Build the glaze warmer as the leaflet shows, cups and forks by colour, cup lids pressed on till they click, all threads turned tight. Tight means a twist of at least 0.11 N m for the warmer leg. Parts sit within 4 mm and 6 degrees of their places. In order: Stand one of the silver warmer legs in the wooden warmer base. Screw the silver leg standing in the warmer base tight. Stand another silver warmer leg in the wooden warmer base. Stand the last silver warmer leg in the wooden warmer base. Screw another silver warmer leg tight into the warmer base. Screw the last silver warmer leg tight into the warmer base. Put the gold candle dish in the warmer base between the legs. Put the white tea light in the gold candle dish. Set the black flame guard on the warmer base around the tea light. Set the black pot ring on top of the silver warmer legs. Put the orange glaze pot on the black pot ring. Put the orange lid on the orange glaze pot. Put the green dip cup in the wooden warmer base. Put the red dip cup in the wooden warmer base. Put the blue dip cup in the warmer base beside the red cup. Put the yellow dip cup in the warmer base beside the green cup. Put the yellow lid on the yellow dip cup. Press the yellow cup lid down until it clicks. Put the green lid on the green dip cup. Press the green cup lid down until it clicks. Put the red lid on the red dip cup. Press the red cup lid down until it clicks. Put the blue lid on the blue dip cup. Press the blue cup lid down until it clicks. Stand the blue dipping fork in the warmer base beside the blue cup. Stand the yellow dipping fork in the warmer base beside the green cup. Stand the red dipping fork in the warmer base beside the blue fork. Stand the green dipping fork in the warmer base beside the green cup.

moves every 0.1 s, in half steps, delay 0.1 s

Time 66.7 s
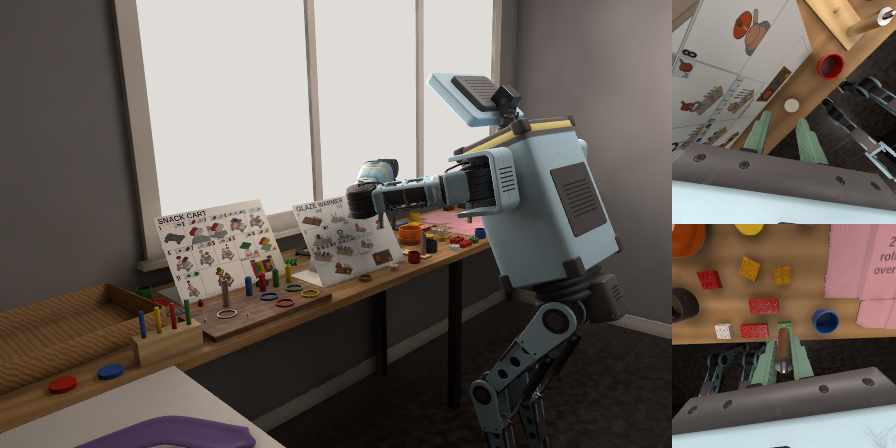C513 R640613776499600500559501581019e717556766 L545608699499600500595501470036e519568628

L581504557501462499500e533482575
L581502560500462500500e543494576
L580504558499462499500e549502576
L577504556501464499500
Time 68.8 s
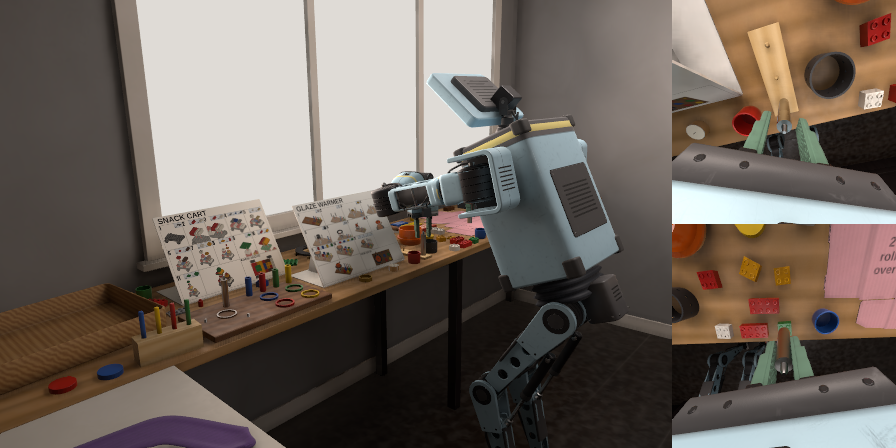C513 R640613776499600500559501581019e717556766 L580627725500600500596500527036e541575660

L500532500
L500516500
hold
L500500500
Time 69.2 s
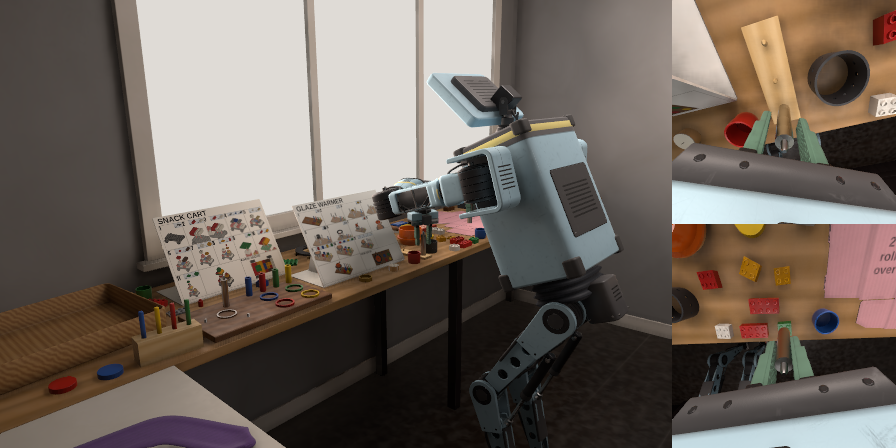C513 R640613776499600500559501581019e717556766 L580633725499600500596500527036e541578659

hold
hold
hold
hold
L500500500500500500476
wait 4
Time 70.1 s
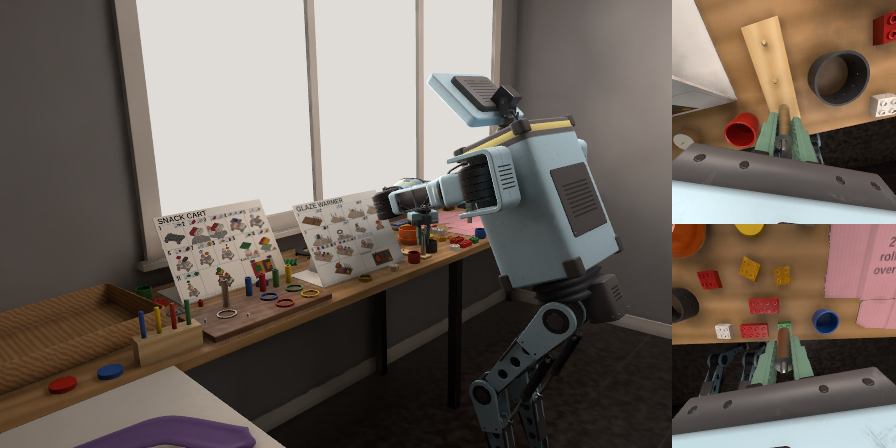C513 R640613776499600500559501581019e717556766 L580633725499600500596500527019e541578659

L500500500500500500492
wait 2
L500482500
L494462497500498500500
L474450484500492500500
L451448465500488500500
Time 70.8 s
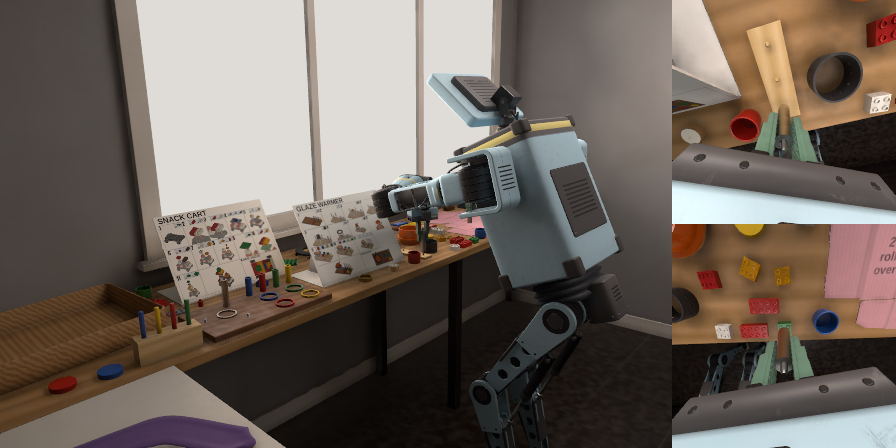C513 R640613776499600500559501581019e717556766 L579628725499600500596500528019e541576659

L432456453500488500500
L422466446499488499500e444480437
L419474443499486499500e447480431
L419476443499486501500
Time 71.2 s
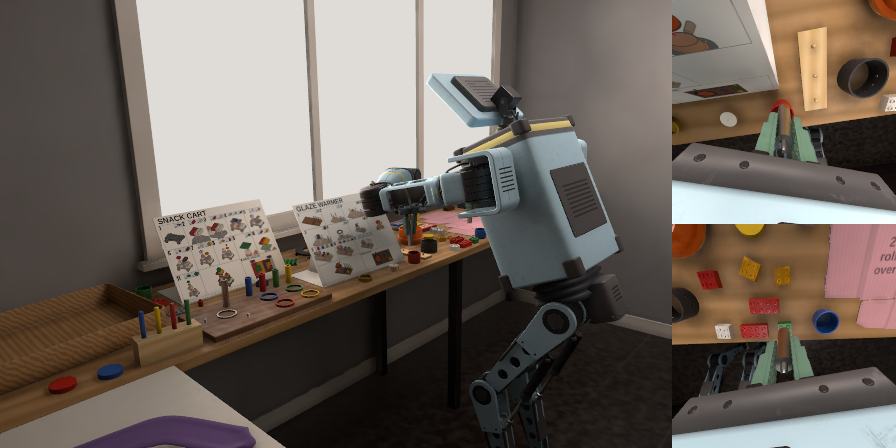C513 R640613776499600500559501581019e717556766 L564619714500600500593500537019e530572648

L419474443499488501500
L418476445500488500500
L418474445500488500500
L419476443500488500500
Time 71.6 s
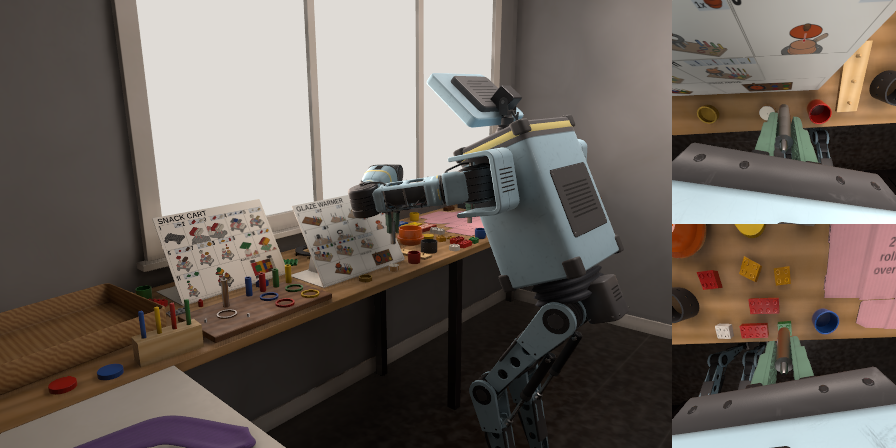C513 R640613776499600500559501581019e717556766 L546613702500600500589500546019e521569632

L419474443500486500500e478480430
L420476444499486501500e482478431
L419474446499488501500e487480435
L418476445500488500500
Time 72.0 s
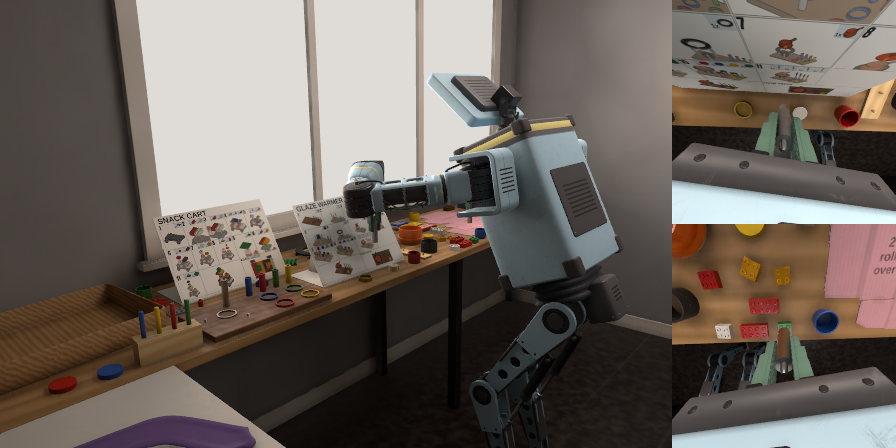C513 R640613776499600500559501581019e717555766 L528608689499600500584500555019e516565616

L418474445500486500500
L420474444500486500500
L423476447500488500500
L429480453500490500500
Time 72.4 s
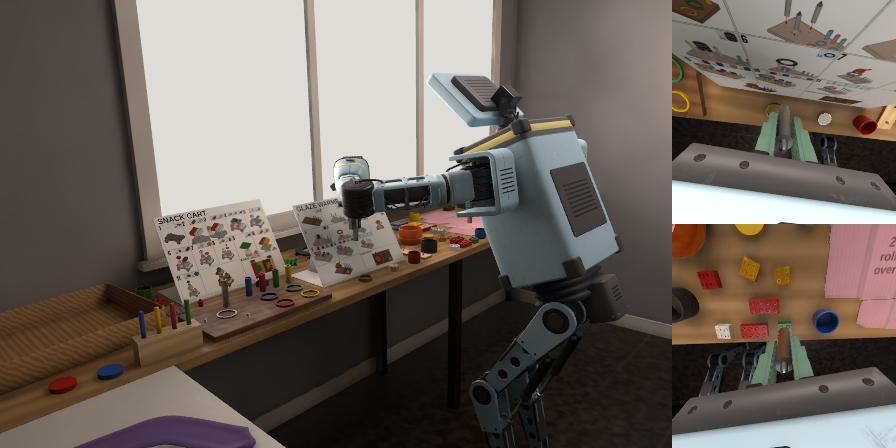C513 R640613776499600500559501581019e717555766 L510602677500600501578500563019e514562602

L445482462499492501500
L464488474499494501500
L481494488
hold
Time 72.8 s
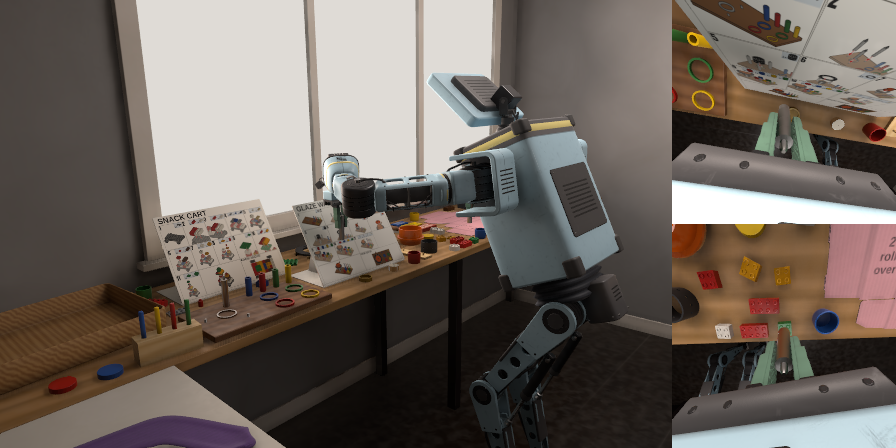C513 R640613776499600500559501581019e717555766 L499599669500600500574500567019e514560596

hold
hold
B500501500
B500502500
B500504500
